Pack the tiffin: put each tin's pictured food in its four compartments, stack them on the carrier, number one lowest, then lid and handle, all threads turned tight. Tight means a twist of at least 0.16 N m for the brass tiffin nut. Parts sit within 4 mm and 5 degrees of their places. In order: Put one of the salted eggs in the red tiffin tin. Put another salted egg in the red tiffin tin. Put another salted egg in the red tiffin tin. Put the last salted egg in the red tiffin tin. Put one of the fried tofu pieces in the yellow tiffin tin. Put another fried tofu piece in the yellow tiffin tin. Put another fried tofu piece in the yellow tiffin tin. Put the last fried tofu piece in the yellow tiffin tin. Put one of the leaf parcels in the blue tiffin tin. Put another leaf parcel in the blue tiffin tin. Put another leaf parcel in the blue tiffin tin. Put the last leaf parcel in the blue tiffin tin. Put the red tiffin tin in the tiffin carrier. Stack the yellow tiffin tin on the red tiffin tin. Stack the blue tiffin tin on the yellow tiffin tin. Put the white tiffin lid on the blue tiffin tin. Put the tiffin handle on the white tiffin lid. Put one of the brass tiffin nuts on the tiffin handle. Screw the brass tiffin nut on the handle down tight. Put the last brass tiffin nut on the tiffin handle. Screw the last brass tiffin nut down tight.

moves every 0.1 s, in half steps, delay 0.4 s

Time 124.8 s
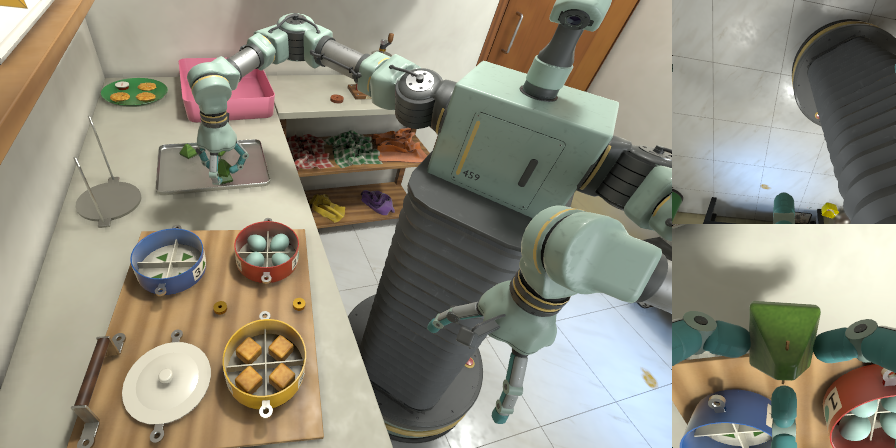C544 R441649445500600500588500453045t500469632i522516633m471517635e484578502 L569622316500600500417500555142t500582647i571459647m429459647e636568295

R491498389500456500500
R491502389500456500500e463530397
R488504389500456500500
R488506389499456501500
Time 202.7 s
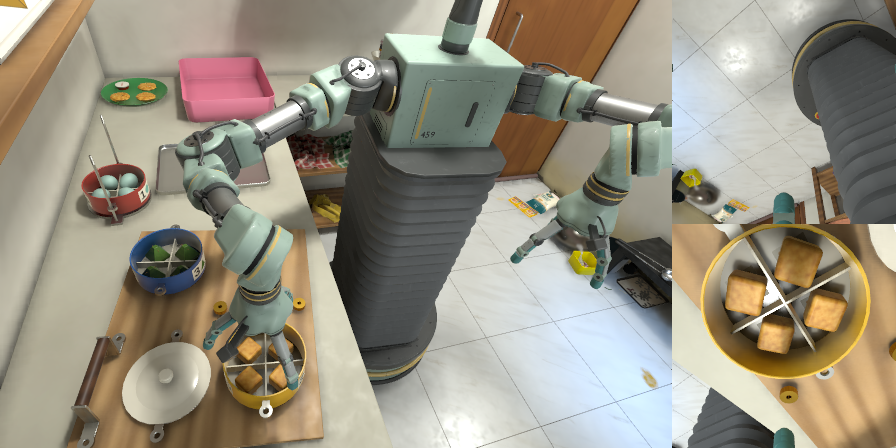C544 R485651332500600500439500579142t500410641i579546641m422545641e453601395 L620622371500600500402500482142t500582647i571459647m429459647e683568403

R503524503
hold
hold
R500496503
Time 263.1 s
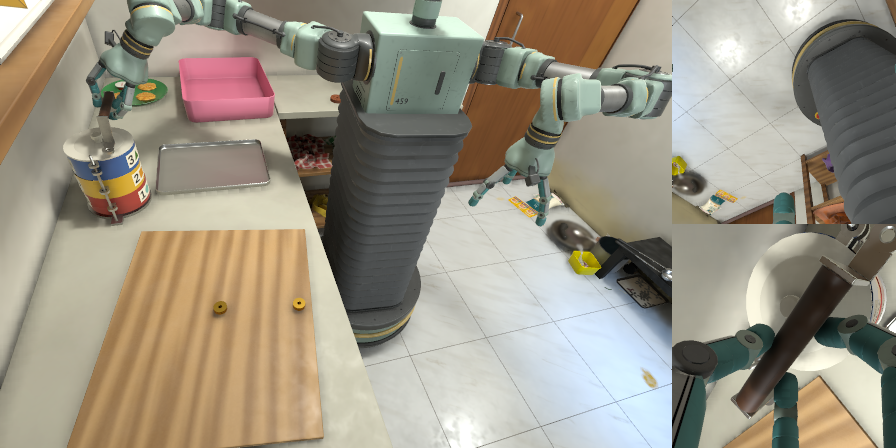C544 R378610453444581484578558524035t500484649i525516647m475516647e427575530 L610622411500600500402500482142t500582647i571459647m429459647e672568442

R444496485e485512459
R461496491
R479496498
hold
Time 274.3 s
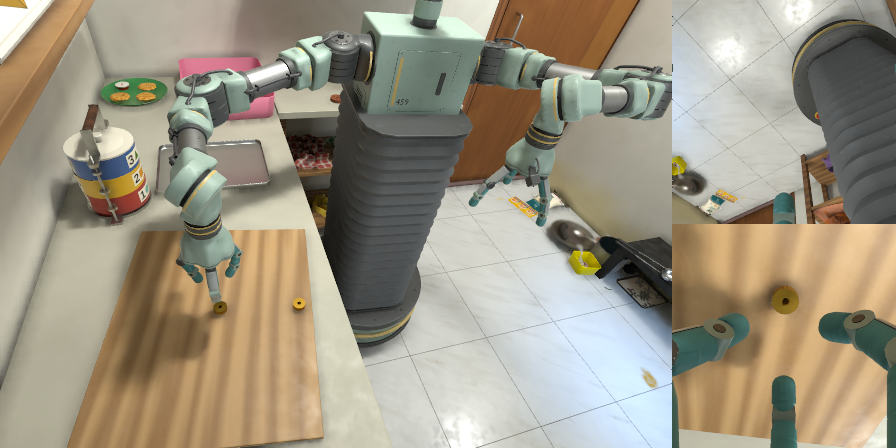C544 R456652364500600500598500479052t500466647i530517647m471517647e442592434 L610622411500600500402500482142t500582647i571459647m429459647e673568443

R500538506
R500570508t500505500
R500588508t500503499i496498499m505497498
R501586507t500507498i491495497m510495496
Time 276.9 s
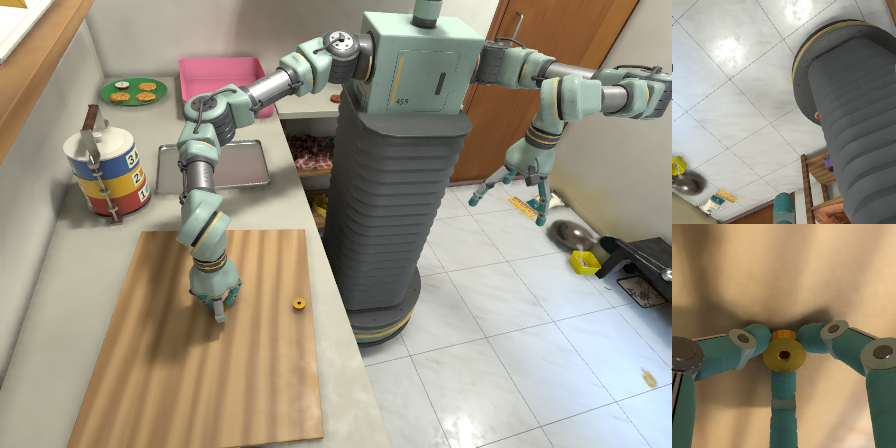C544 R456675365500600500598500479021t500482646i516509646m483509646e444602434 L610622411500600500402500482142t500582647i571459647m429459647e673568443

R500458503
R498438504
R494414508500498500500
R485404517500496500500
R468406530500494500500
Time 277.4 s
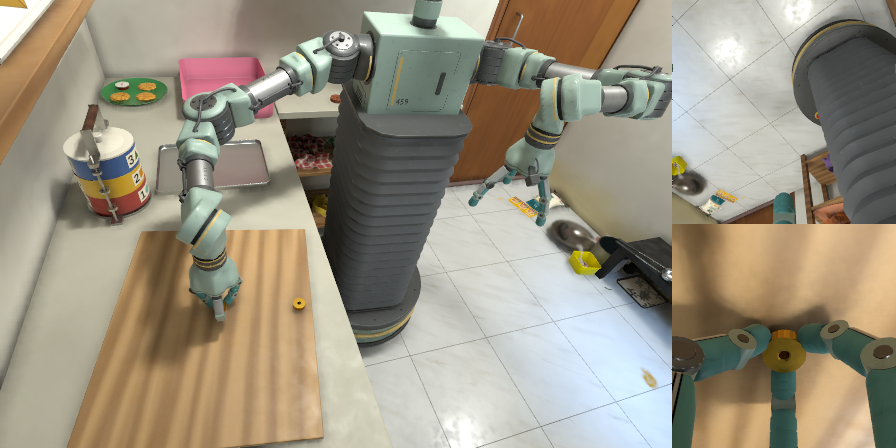C544 R456673365500600500598500479021t500482646i516509646m483509646e443602434 L610622411500600500402500482142t500582647i571459647m429459647e673568443

R449418546500492500500
R431432561500488500500
R418444570500486500500
R412450576500486500500
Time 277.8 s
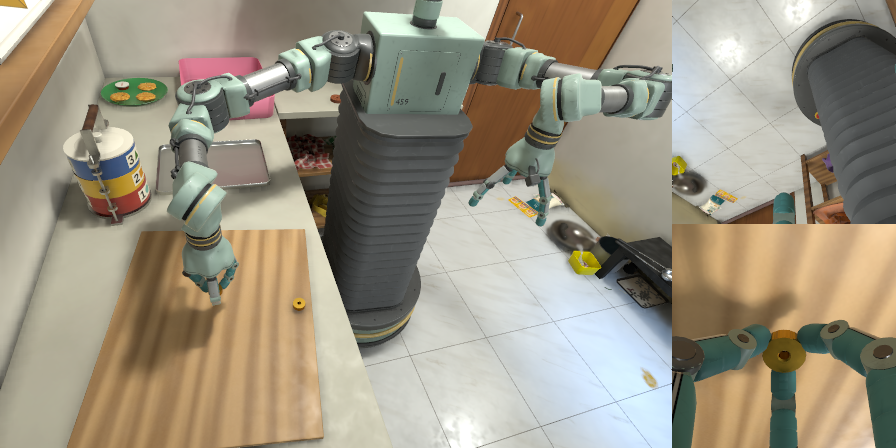C544 R453656367500600500598500481021t500482646i516509646m483509646e439593437 L610622411500600500402500482142t500582647i571459647m429459647e673568443

R410452577500484500500
R410452577501484499500
R410452577501484501500
R410452577501486501500
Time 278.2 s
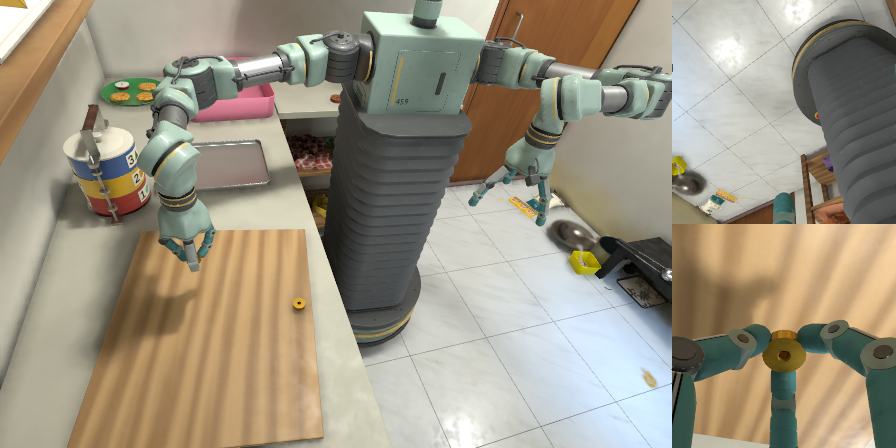C544 R441647377500600500599500488021t500482646i516509646m483509646e432589446 L610622411500600500402500482142t500582647i571459647m429459647e673568443

R410454577500484500500
R409454579500484500500
R409452579500484500500
R410452577500484500500
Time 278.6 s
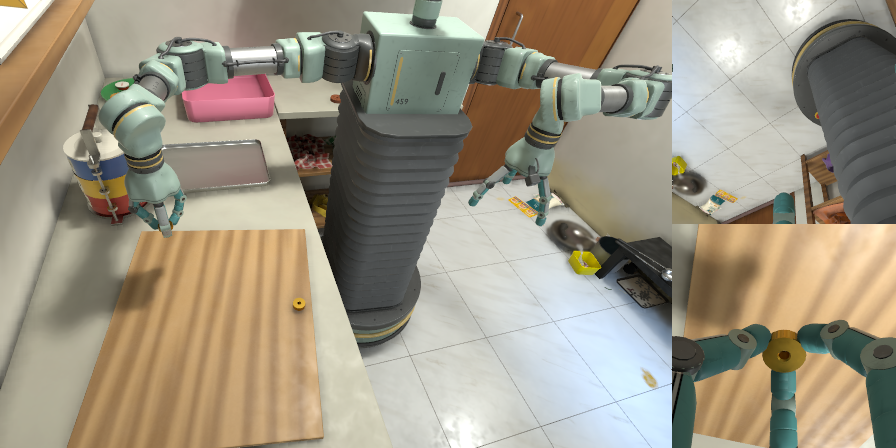C544 R422637392500600500600500499021t500482646i516509646m483509646e424584463 L610622411500600500402500482142t500582647i571459647m429459647e673568443

R410452577500486500500
R411454574501486501500
R412458570501486501500
R416468563501488501500
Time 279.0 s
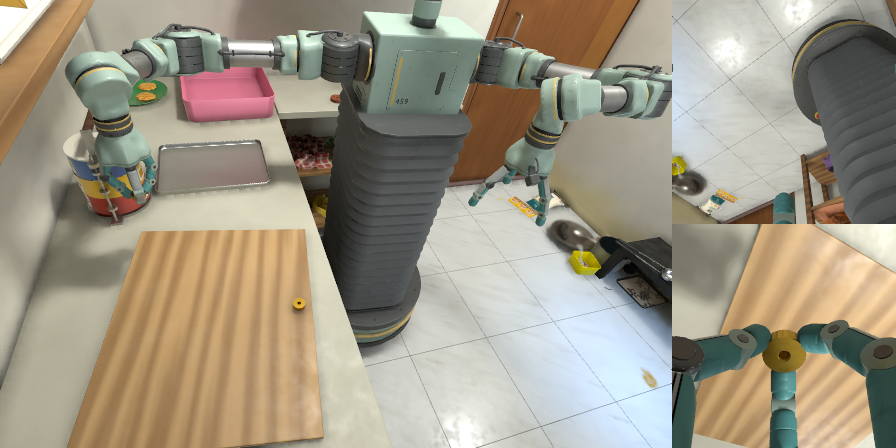C544 R405629406500600500600500509021t500482646i516509646m483509646e421582475 L610622411500600500402500482142t500582647i571459647m429459647e673568443

R422476555500492500500
R431486544
R443492533
R458496523500498503500
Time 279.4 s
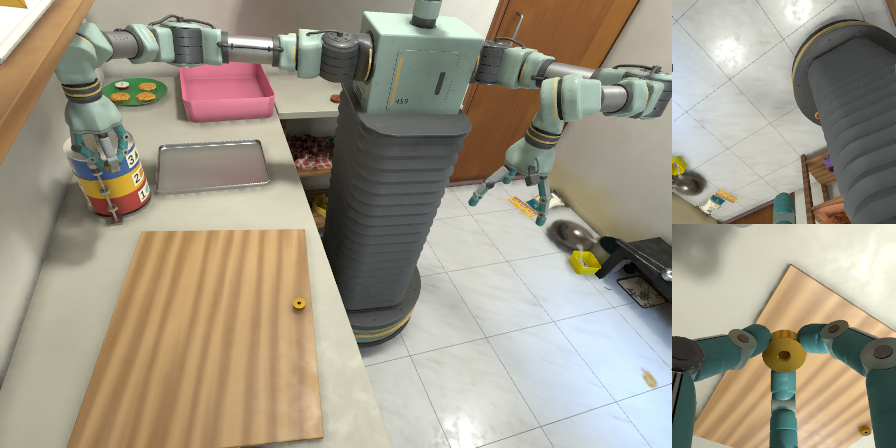C544 R391623417500600500599500516021t500482646i516509646m483509646e420581479 L610622411500600500402500482142t500582647i571459647m429459647e673568443

R473498515
R487498510
hold
hold
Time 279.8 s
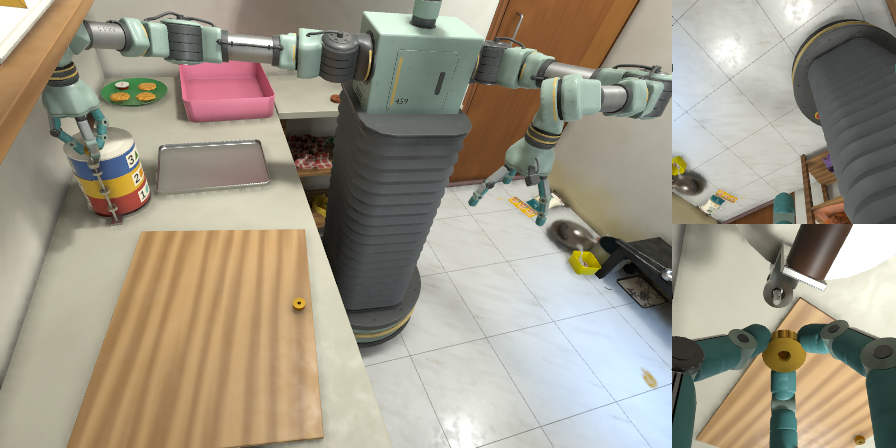C544 R378621425501600500598499519021t500482646i516509646m483509646e420580479 L610622411500600500402500482142t500582647i571459647m429459647e673568443

hold
R500498506500502500500
R498502510500504500500i484489491m518491490
R497508514500506500500
R497512514500506500500
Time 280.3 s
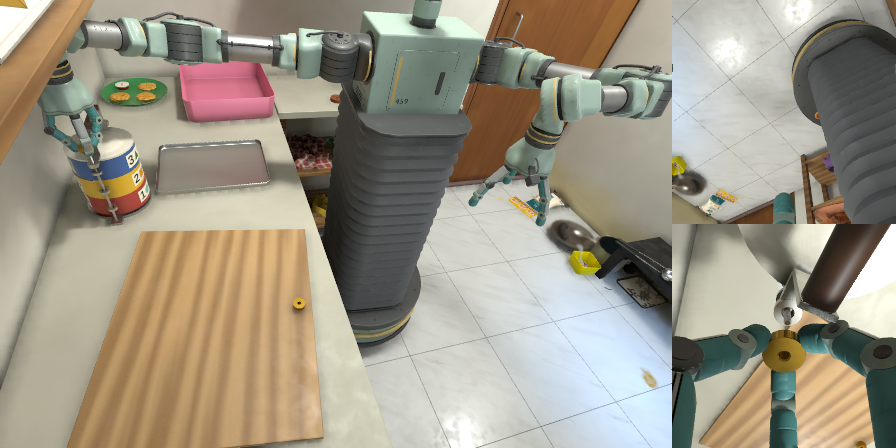C544 R376621426500600500598500519021t500482646i516509646m483509646e420580479 L610622411500600500402500482142t500582647i571459647m429459647e673568443

R498514510
R500514506
R503516503
R503516503i483491490m516490491
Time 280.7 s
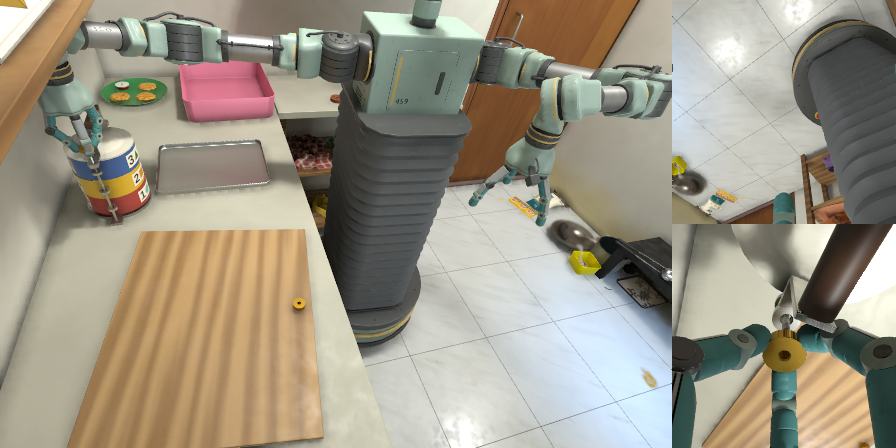C544 R375623428500600500599500516021t500482646i517509646m484510646e420580480 L610622411500600500402500482142t500582647i571459647m429459647e673568443

R503514503
R503510503
hold
hold
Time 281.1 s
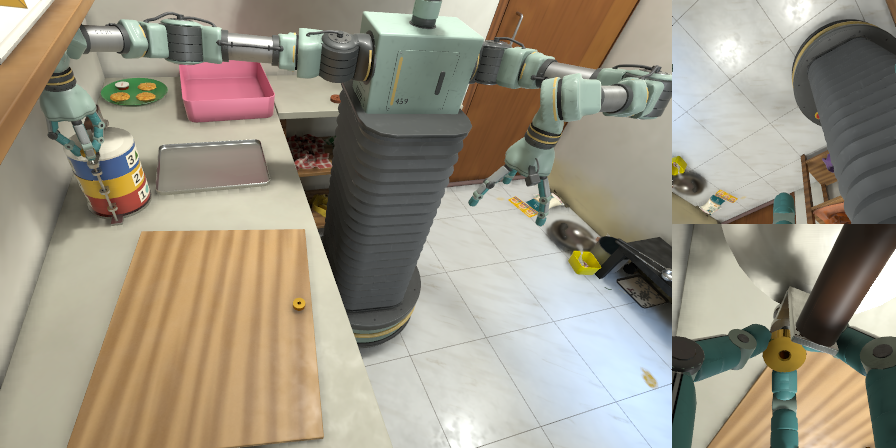C544 R375627428500600500599500516021t500482646i517509646m484510646e420580481 L610622411500600500402500482142t500582647i571459647m429459647e673568443

hold
hold
R503498503500504500500
R503496503500524500500
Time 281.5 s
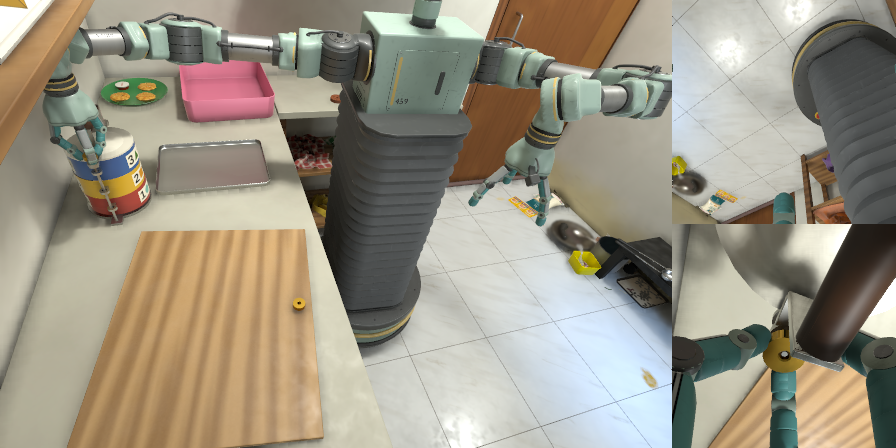C544 R375628428500600500599500516021t500482646i516509646m483509646e420580482 L610622411500600500402500482142t500582647i571459647m429459647e673568443

R501496501500548500500
R501496501500564500500
R503496503500570500500
R503498503500570500500
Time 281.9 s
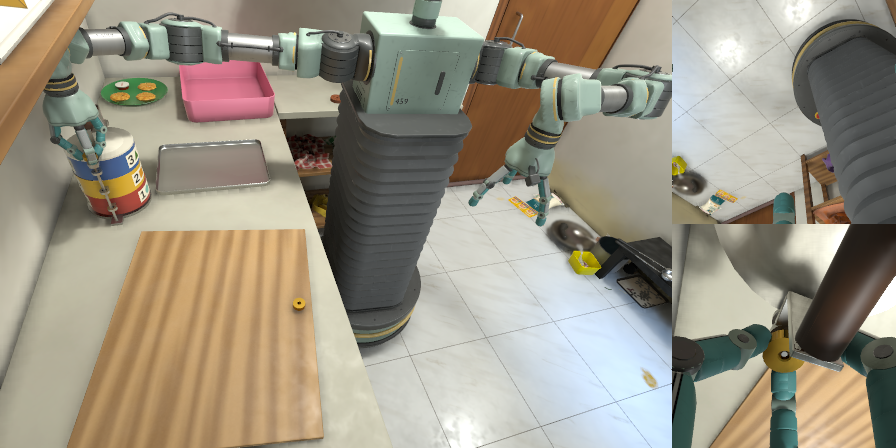C544 R375628428500600500599500511021t500482646i516509646m483509646e420580482 L610622411500600500402500482142t500582647i571459647m429459647e673568443

R503496503500570500500
R501496501500568500500
R501496501500564500500
R501496501499544501500
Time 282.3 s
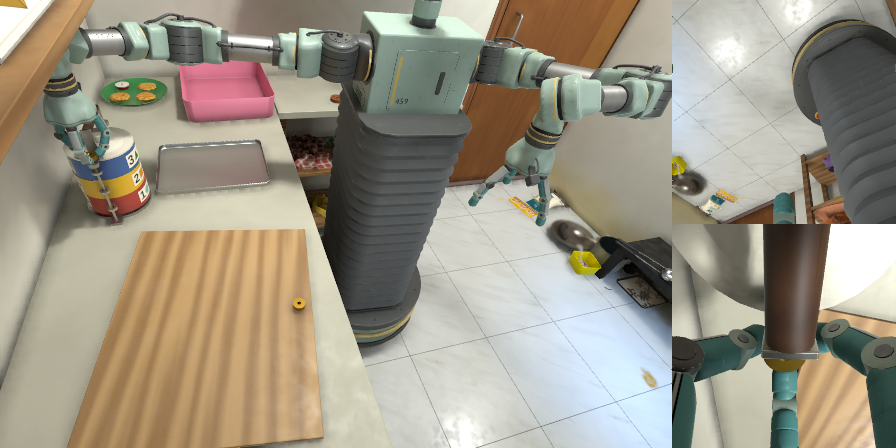C544 R375628428500600500595500470021t500482646i517509646m484510646e420580481 L610622411500600500402500482142t500582647i571459647m429459647e673568443

R503496503499522501500
hold
hold
hold
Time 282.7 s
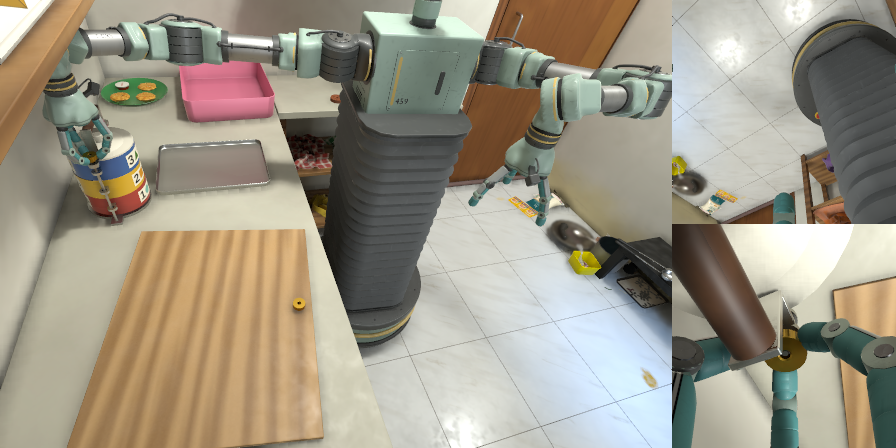C544 R375628428500600501579500438021t500482646i517509646m484510646e420581481 L610622411500600500402500482142t500582647i571459647m429459647e673568443

R501496501500498500500t500507497i490495496m508494496
R500496503500494500500t500501500i499500500m501500500
R501496501500486500500t500498500i501501500m499501500
R501496501500472500500t500497500i502501500m498501500
R503496497500444500500t500496499i503501499m497502499
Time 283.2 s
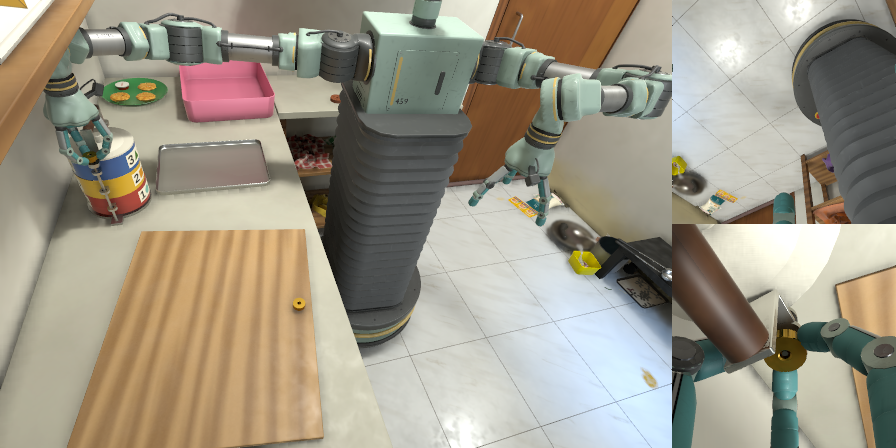C544 R375628428500600500575500434022t500482646i517509646m484510646e420581482 L610622411500600500402500482142t500582647i571459647m429459647e673568443

R503496497500416500500t500492500i507504500m493504500
R507498496500396500500t500492501i508505500
R509496497500390500500t500494501i505504501m494503501
R511496500500388500500i502502500
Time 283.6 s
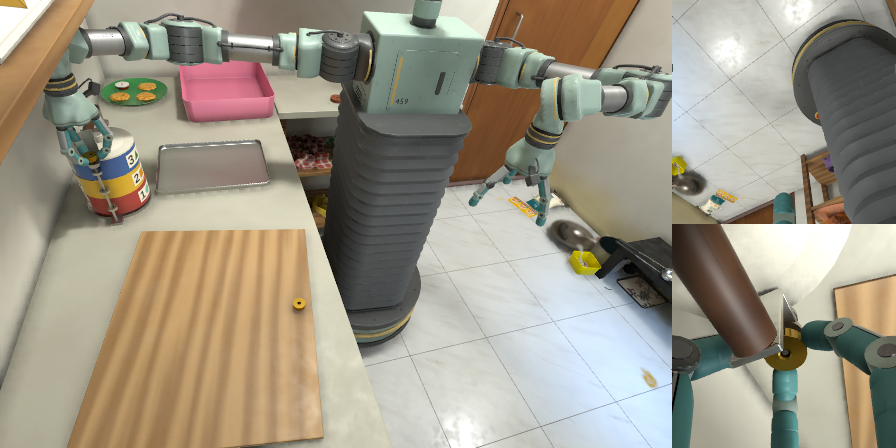C544 R375628428500600500585500448028t500478646i520511646m482511646e420580481 L610622411500600500402500482142t500582647i571459647m429459647e673568443

R511496503499396499500
R508496503499428499500m499500500
R506496503
hold
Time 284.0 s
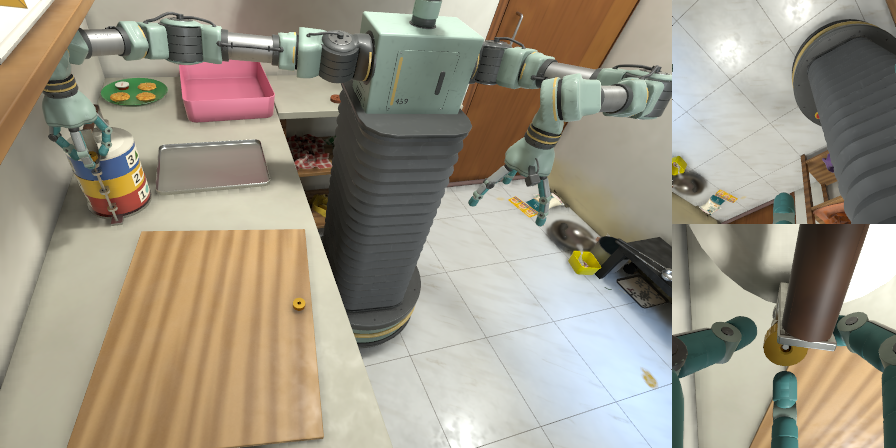C544 R376628427500600501599500512043t500471647i526515647m475515646e420579481 L610622411500600500402500482142t500582647i571459647m429459647e673568443

hold
R503498503499500501500
hold
hold
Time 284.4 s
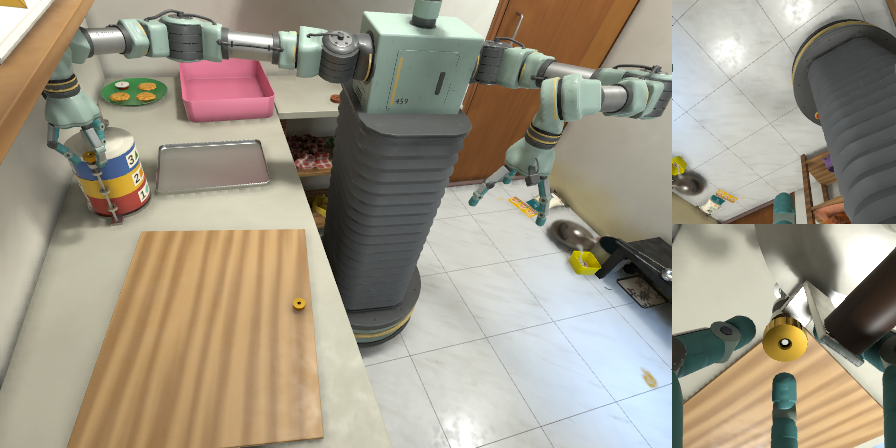C544 R377628427501600500591499542044t500470647i526515646m474515646e420578482 L610622411500600500402500482142t500582647i571459647m429459647e673568443

hold
Rt500505500i497498500m503498500
R501496501500502500500i491494500m509495500
R501496501500506500500t500506500
R501496501500518500500t500506500i496498500m504497500
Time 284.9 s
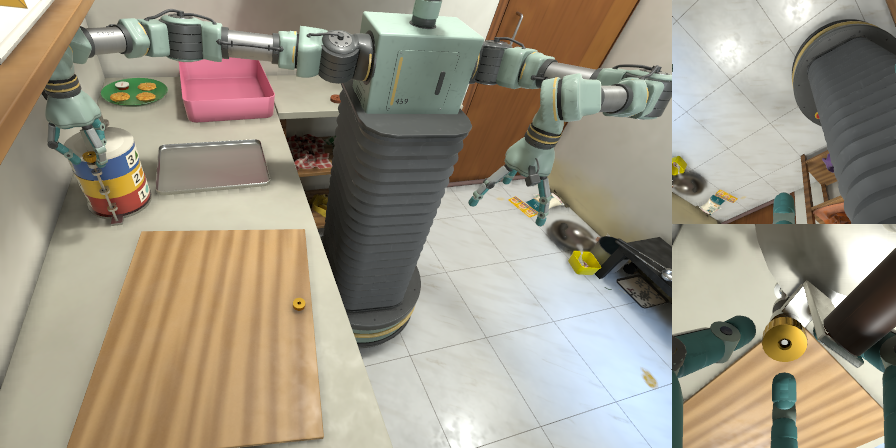C544 R377628427500600500591500543044t500470647i526515646m474515646e420578482 L610622411500600500402500482142t500582647i571459647m429459647e673568443

R500496500500556500500t500501500e499512484
R497498497500598500500t500503498i494497497m504498498
R493498496500628500500t500506496i490494495m508495496
R493496498500636500500t500506497i491495496m507496496
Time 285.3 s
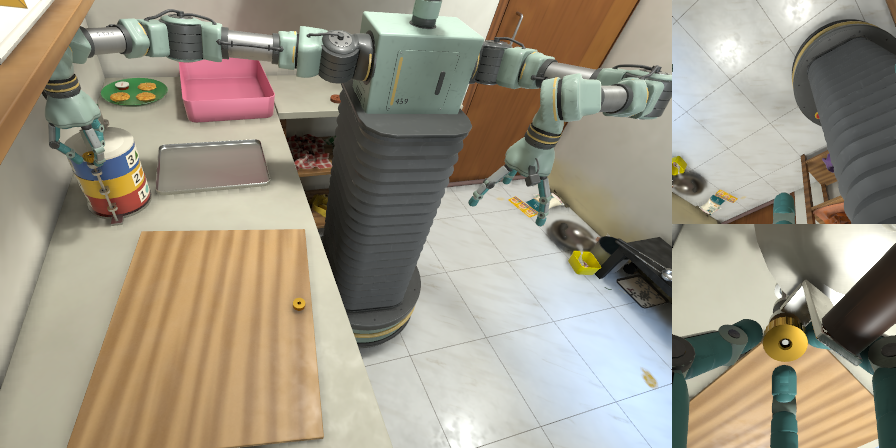C544 R376628427500600500591500540030t500476647i521512647m481511647e420578482 L610622411500600500402500482142t500582647i571459647m429459647e673568443

R492496500500636500500t500506498i490494495m506497497
R493496501500628500500t500506498i488493495m504498498
R494496500500590500500t500507498i486492494m505497498
Rt500509496i484491492m506497497
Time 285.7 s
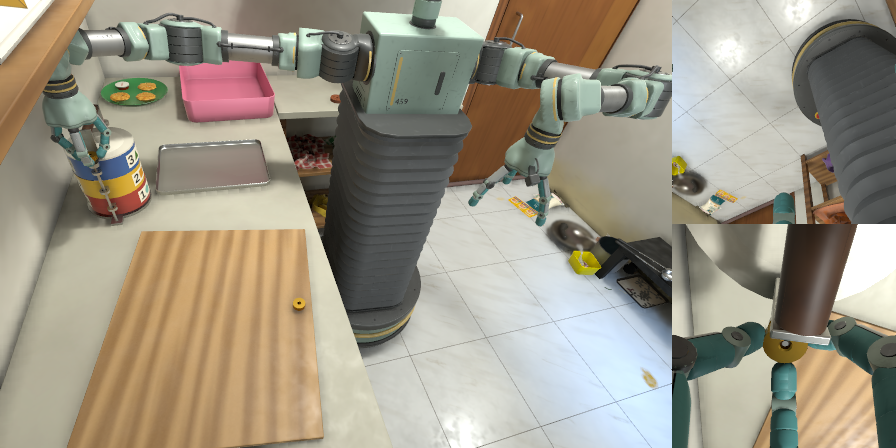C544 R375628426500600500598500481024t500479645i520511646m486508644e420580480 L610622411500600500402500482142t500582647i571459647m429459647e673568443

R500496500t500510495i483491491m507497496
Ri482491491m506497497
Rt500510496
R501496501499496501500t500507497i487493494m504498498
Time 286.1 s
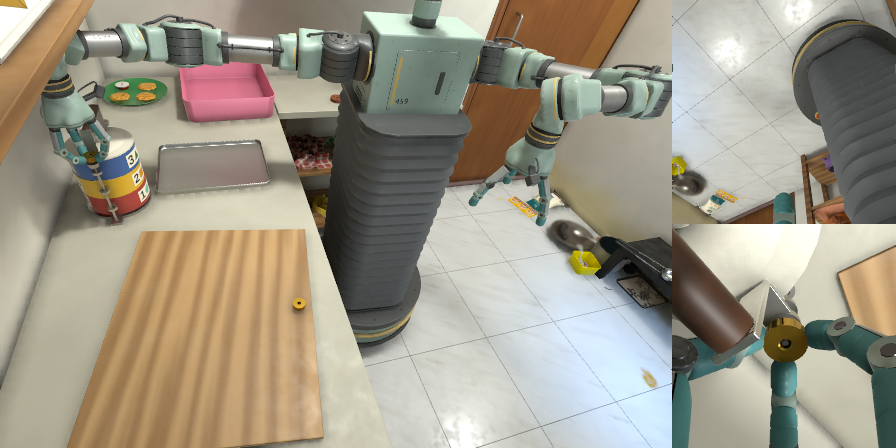C544 R374628426501600500562500422021t500479646i520511646m490506642e420580478 L610622411500600500402500482142t500582647i571459647m429459647e673568443

R503496500499484501500t500502499i495497498m501499499
R506496500499464501500t500499500i501500500m499501500
R507496499500430500500t500498500i502501500m498501500
R511496500500398500500t500497500i503501500m498502500
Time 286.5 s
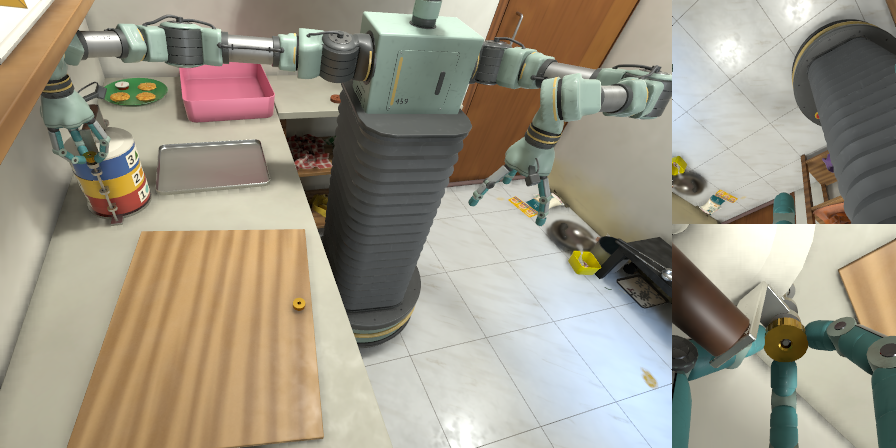C544 R374628426501600500562500421021t500479645i520511646m490506642e420580478 L610622411500600500402500482142t500582647i571459647m429459647e673568443

R513496502500378500500i503501500m498502500
R513496507499372501500e496502510
R510496510499372501500i501500500m495503501
R510496510500378500500m493504503
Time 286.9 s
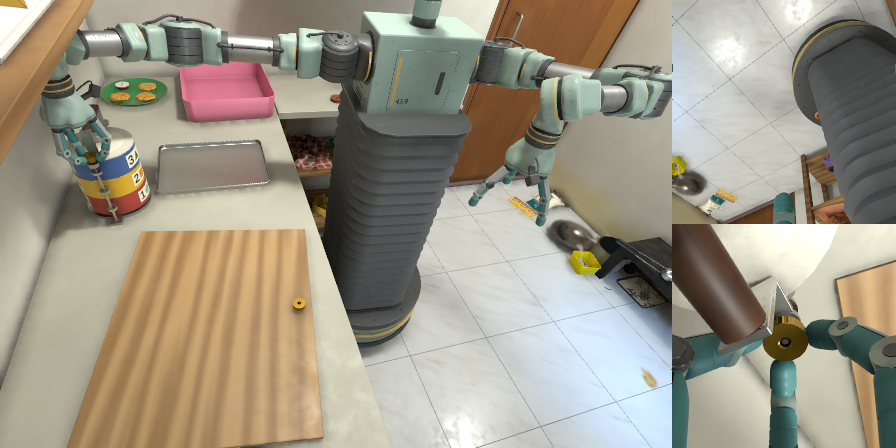C544 R374628426501600500581500441025t500477646i521513647m488506642e420580479 L610622411500600500402500482142t500582647i571459647m429459647e673568443

R507496507500416500500t500499501m492505503
R504496504500458500500m494504503
Rt500499501m496502502
R503498503t500499500
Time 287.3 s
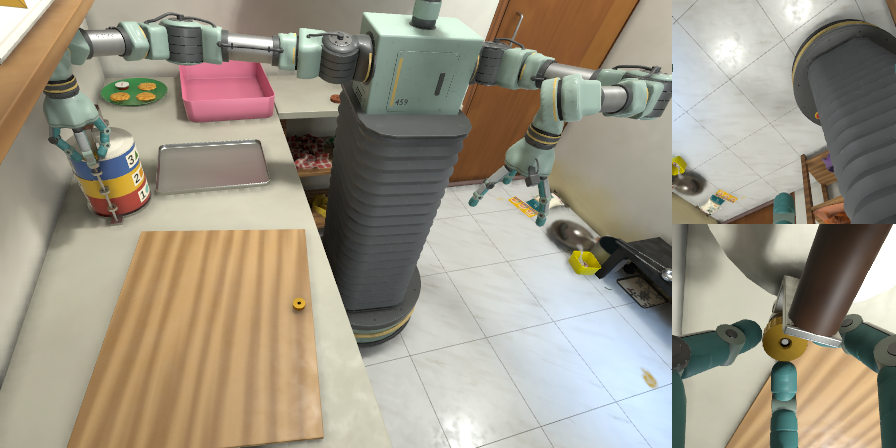C544 R376628426500600500599500516030t500475646i524513647m485509643e420580481 L610622411500600500402500482142t500582647i571459647m429459647e673568443

Rm498501500
hold
Rt500504500i496498500m504498500
Rm504498500
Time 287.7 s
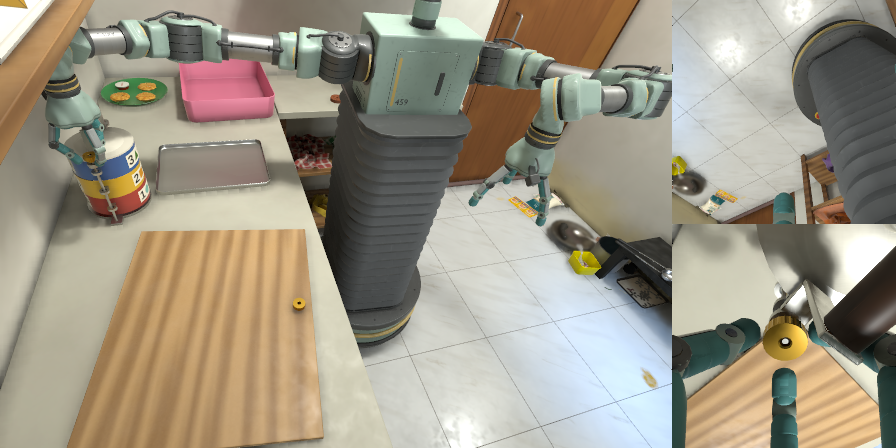C544 R377628427500600500590500543037t500473646i524513647m477513646e420579482 L610622411500600500402500482142t500582647i571459647m429459647e673568443

R503496503500502500500t500505500i496498500
R501496501500508500500t500505500i495498500m504498500
R501496501500518500500t500504498i494497497m505497498
R500496500500556500500t500509496i488493494m511494495
R497496497500598500500t500512494i483490491m514492492
R494496497500628500500t500508497i490493495m506496497
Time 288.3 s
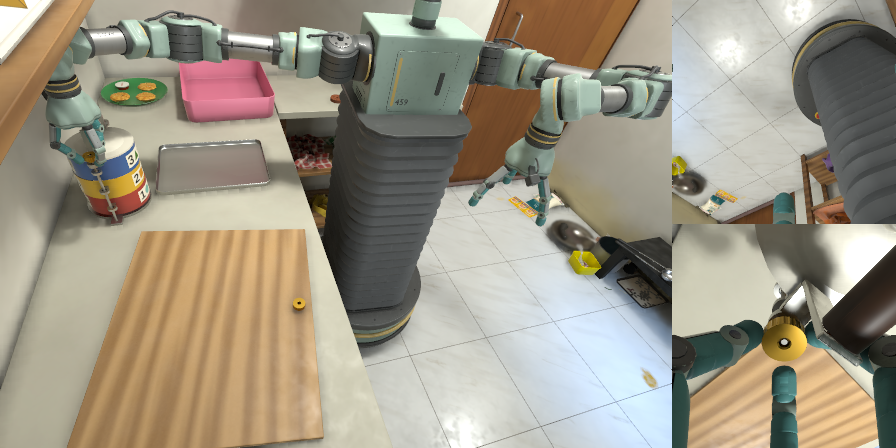C544 R377628427500600500591500542030t500477647i521512647m481511646e420579482 L610622411500600500402500482142t500582647i571459647m429459647e673568443

R494496497500636500500t500506497i493493496m499500500
R493496501499636501500t500507497i491491495m500499500
R493496501499630501500t500508497i489490494m502499499
R494496503500590500500t500510496i487490493m505497497
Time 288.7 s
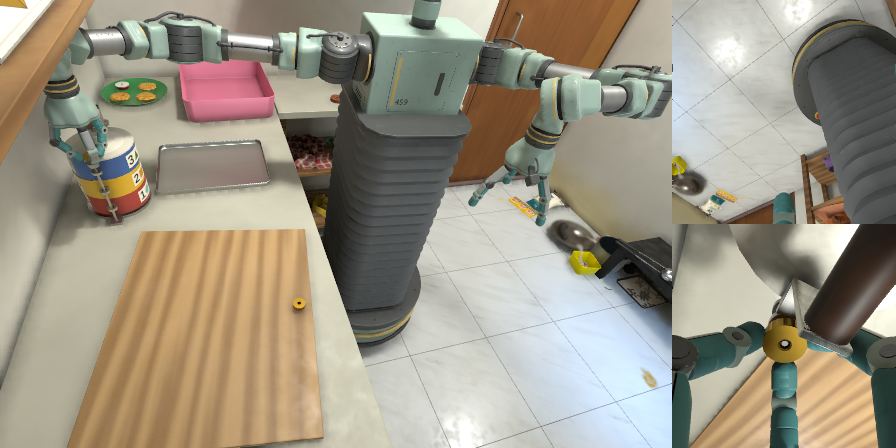C544 R376628426500600501599500513021t500479646i518512646m489506643e420579481 L610622411500600500402500482142t500582647i571459647m429459647e673568443

R499496501500544500500t500511495i485490492m506497496
Rm505497497
Ri485490492
Ri485489492
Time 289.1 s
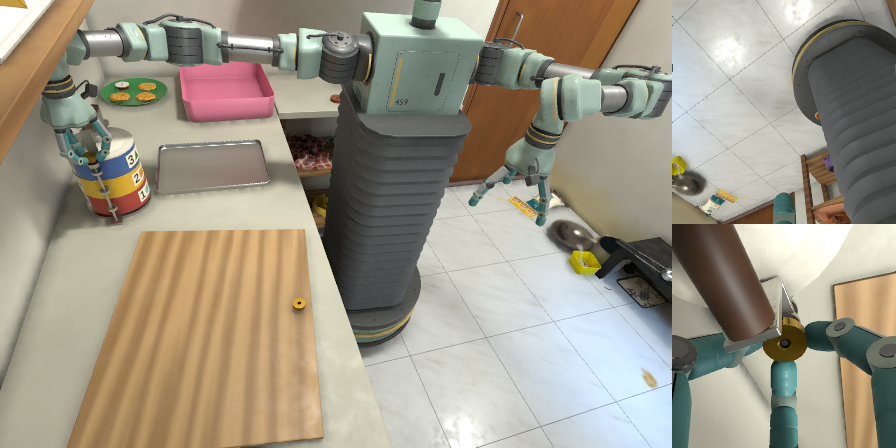C544 R374628426500600500576500435022t500478646i519511646m489506643e420580479 L610622411500600500402500482142t500582647i571459647m429459647e673568443

R503494503500496500500t500508496i489492494m503498498
R504496502500484500500t500503499i496497498m501499499
R506496500500464500500t500499500i501500500m499500500
R508496500499430501500t500498500i502501500m498501500
R510496502499398501500t500497500i503501500m497502500
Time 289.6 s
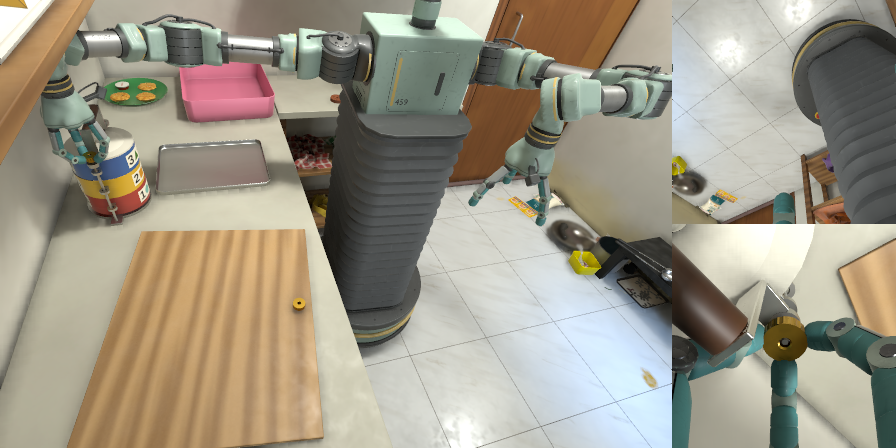C544 R374628426501600500562500421020t500479646i519511646m491505642e420580478 L610622411500600500402500482142t500582647i571459647m429459647e673568443

R511496506499378501500i503501500
R513496507500372500500
R511496509500372500500m494504502
R511498509500380500500t500499500m492505503
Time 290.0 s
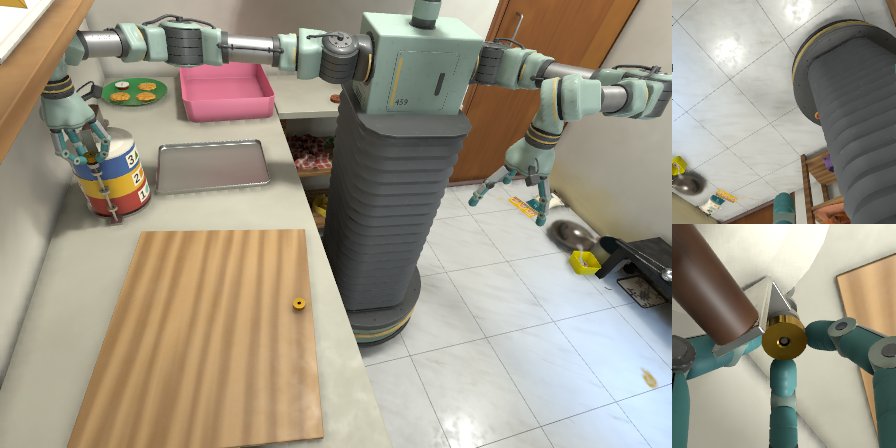C544 R375628426500600500581500441024t500476646i521513646m489506642e420580479 L610622411500600500402500482142t500582647i571459647m429459647e673568443

R507496507500416500500m492505504e499502501
Rm494504503
Rm496502502
R503498503
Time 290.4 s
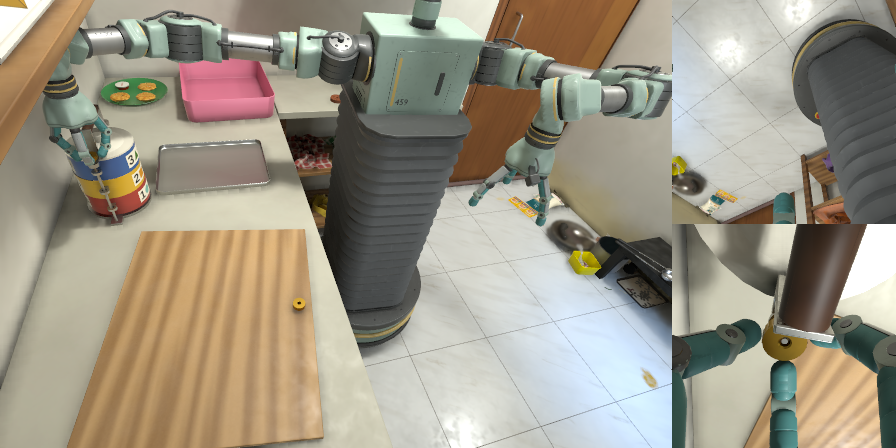C544 R376628426500600500599500517030t500475646i523513646m485508643e420578482 L610622411500600500402500482142t500582647i571459647m429459647e673568443

Rt500499500
Rm499501500
Rt500503500i497498500m503498500
Ri496498500m504498500
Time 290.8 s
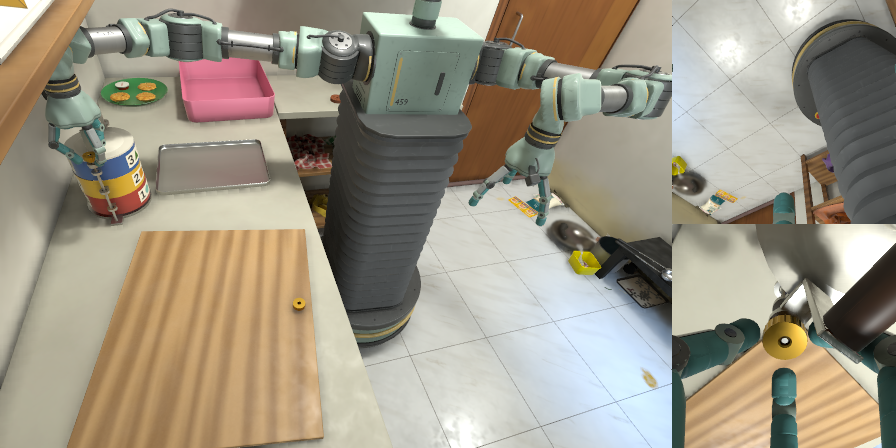C544 R377628427500600500590500543037t500474646i523513646m478513646e420578482 L610622411500600500402500482142t500582647i571459647m429459647e673568443

Rt500504500i496498500
R501498501500506500500t500504500i496498500m504498500
R501498501500518500500t500499500i499499500m501500500
R499498499500558500500t500503499i494496498m504497498
R496496498500598500500t500506497i490494495m508495496
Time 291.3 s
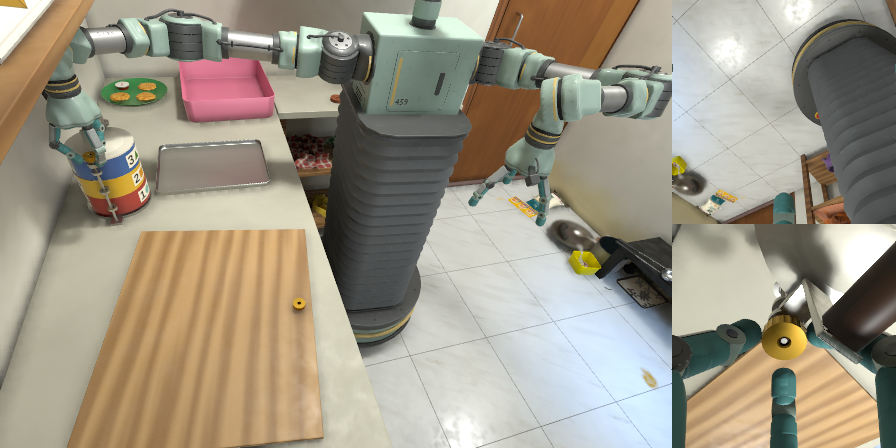C544 R377628427500600500591500542032t500476646i521512647m480512646e420578482 L610622411500600500402500482142t500582647i571459647m429459647e673568443

R494496497499626501500t500509497i487493494m510494495
R493496498499634501500t500506497i490494495m506497497
R492496500500638500500t500507497i489493494m504498498
R493496501500630500500t500508496i488491493m503498498
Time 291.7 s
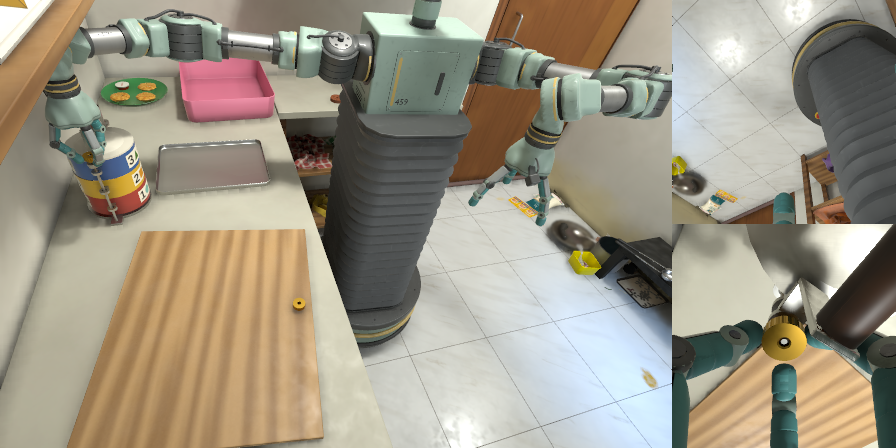C544 R376628426500600501597500522028t500477646i520512647m483510645e420579481 L610622411500600500402500482142t500582647i571459647m429459647e673568443

R496496501500590500500t500509496i486490492m505497497
Rt500510496i485489492m505497497
R501496501500512500500
Rm504498498
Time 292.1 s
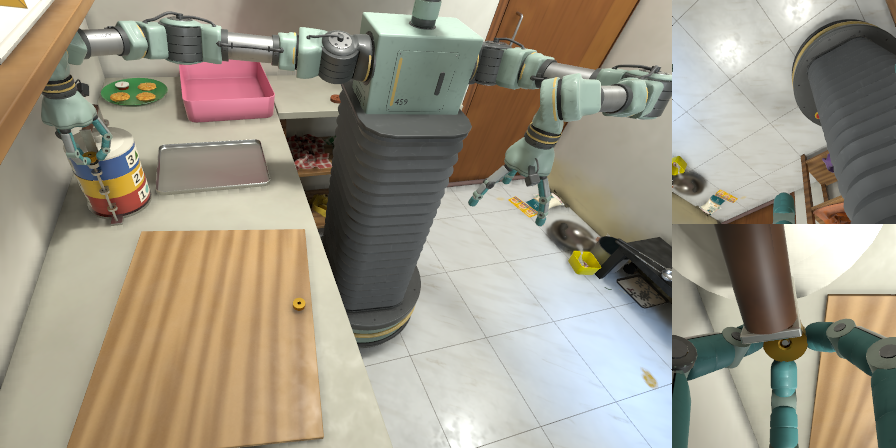C544 R374628426501600500582500442021t500479645i519512646m490506642e420579479 L610622411500600500402500482142t500582647i571459647m429459647e673568443

R503496503
hold
hold
R504496502499484501500t500508497i489492495m503499499
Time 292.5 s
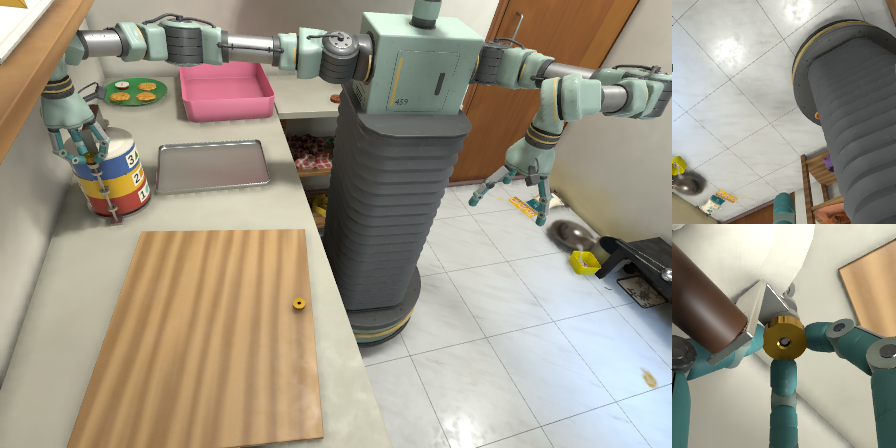C544 R374628426500600500562500421020t500479645i519512646m491505642e420580478 L610622411500600500402500482142t500582647i571459647m429459647e673568443

R504496502499464501500t500503499i496497498m501500499
R507496502500428500500t500499500i501500500m499500500
R510496502500396500500t500498500i502501500m498501500e499504499
R513496505500378500500t500497500i503501500m497502500
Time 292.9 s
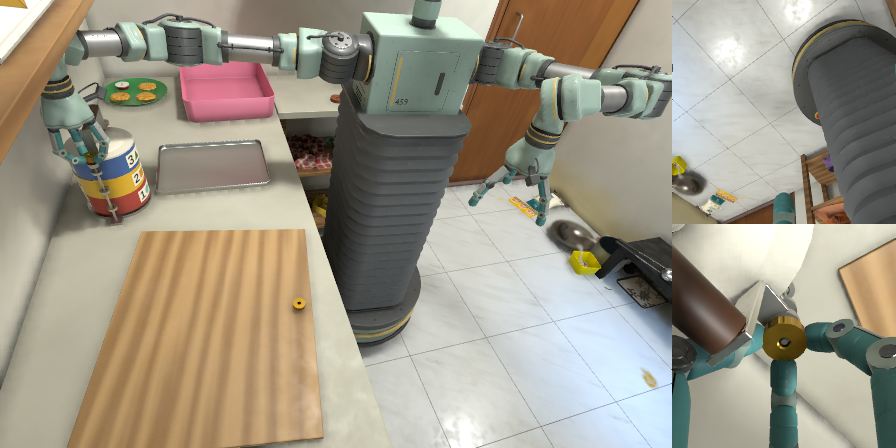C544 R374628426500600500563500422020t500478646i518512646m491505642e420580478 L610622411500600500402500482142t500582647i571459647m429459647e673568443

R513496507500372500500
R512496510500372500500i502500500
R511496509499378499500m495503502
R507496507499416499500t500499500i501500500m493505503
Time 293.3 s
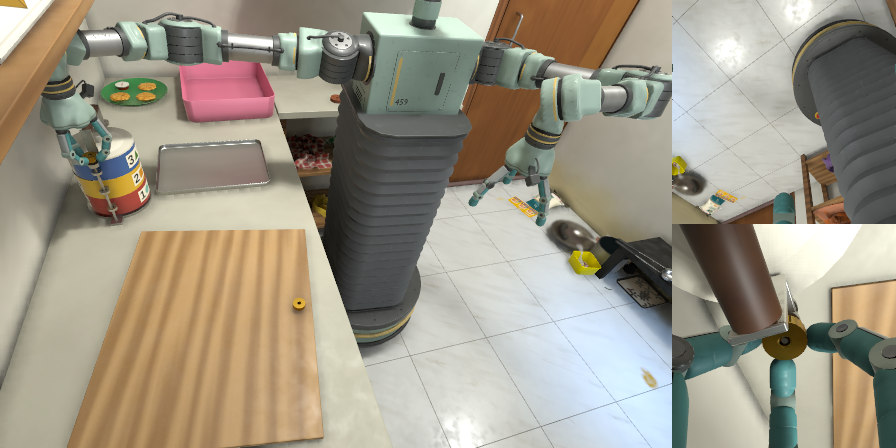C544 R375628425500600500594500467025t500476646i520514646m489506642e420579479 L610622411500600500402500482142t500582647i571459647m429459647e673568443

Ri501500500m492505503
R503498503500490500500t500499501m494504503
Ri501500500m496503502
Rm497502501
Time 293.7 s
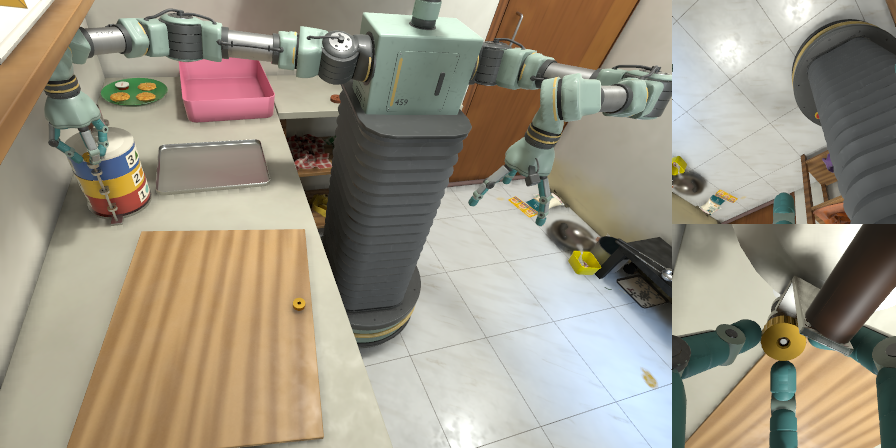C544 R377628427500600500592499538030t500475646i522514646m484509643e420577482 L610622411500600500402500482142t500582647i571459647m429459647e673568443

Rt500504500i497498500m502499500
Rt500505500m503498500
R503496503499502501500t500505500i497497500
R503496503499506501500t500501500i496497500m503498500
R501496501500518500500t500503499i497498499m502499499
